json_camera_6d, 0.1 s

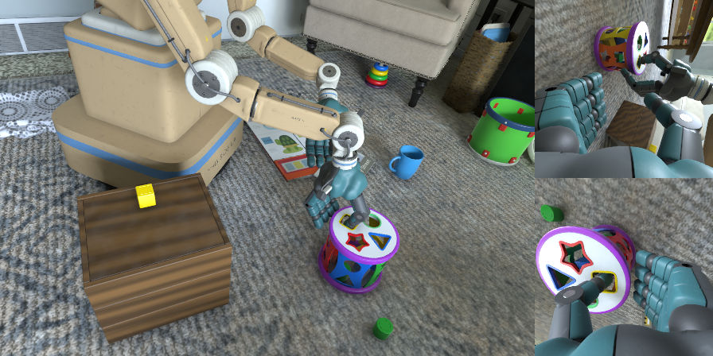R 191 107 982, 3 80 60, -78 -35 51, 40, tips 0 -34 180, 43 31 183, 14 31 183, -14 31 183, -43 31 183. L 183 -70 1081, -4 95 -30, 9 -29 -95, 74, tips 0 52 181, 43 -48 184, 14 -48 184, -14 -48 184, -43 -48 184. Camera 882, 10 -73 -67
{"right": {"position": [0.191, 0.107, 0.982], "rotation": [-0.622, 0.483, -0.616, -0.782, -0.353, 0.513], "gripper": 0.040, "thumb": [0.000, -0.034, 0.180], "index": [0.043, 0.031, 0.183], "middle": [0.014, 0.031, 0.183], "ring": [-0.014, 0.031, 0.183], "little": [-0.043, 0.031, 0.183]}, "left": {"position": [0.183, -0.070, 1.081], "rotation": [0.995, 0.066, 0.076, 0.092, -0.294, -0.951], "gripper": 0.074, "thumb": [0.000, 0.052, 0.181], "index": [0.043, -0.048, 0.184], "middle": [0.014, -0.048, 0.184], "ring": [-0.014, -0.048, 0.184], "little": [-0.043, -0.048, 0.184]}}

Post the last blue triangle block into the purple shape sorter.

{"right": {"position": [0.205, 0.115, 0.975], "rotation": [-0.621, 0.484, -0.616, -0.783, -0.351, 0.514], "gripper": 0.041, "thumb": [0.000, -0.036, 0.181], "index": [0.043, 0.031, 0.183], "middle": [0.014, 0.031, 0.183], "ring": [-0.014, 0.031, 0.183], "little": [-0.043, 0.031, 0.183]}, "left": {"position": [0.183, -0.070, 1.081], "rotation": [0.995, 0.067, 0.075, 0.092, -0.293, -0.952], "gripper": 0.075, "thumb": [0.000, 0.053, 0.181], "index": [0.043, -0.048, 0.184], "middle": [0.014, -0.048, 0.184], "ring": [-0.014, -0.048, 0.184], "little": [-0.043, -0.048, 0.184]}}
